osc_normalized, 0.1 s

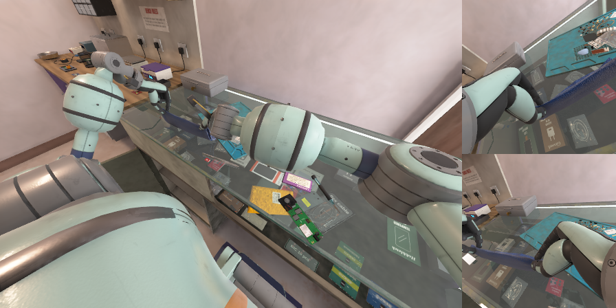R 408 399 89, -12 70 -70, 99 16 -1, 0, tips 17 39 123, 16 56 124, 7 45 63, -10 43 56. L 392 598 91, 0 0 -100, -100 -7 0, 0, tips 16 -38 123, 16 -56 124, 7 -45 63, -10 -43 56. Camera 111 49 414, 55 42 -72, 60 -80 -1

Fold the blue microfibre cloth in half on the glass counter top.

[-0.064, -0.007, -0.069, 0.000, 0.000, 0.000, 1.00, 0.000, 0.000, 0.000, 0.000, 0.000, 0.000, 0.000, 0.000, 0.000, 0.000, 0.000, 0.000, -0.064, -0.004, -0.068, 0.000, 0.000, 0.000, 1.00, 0.000, 0.000, 0.000, 0.000, 0.000, 0.000, 0.000, 0.000, 0.000, 0.000, 0.000, 0.000]
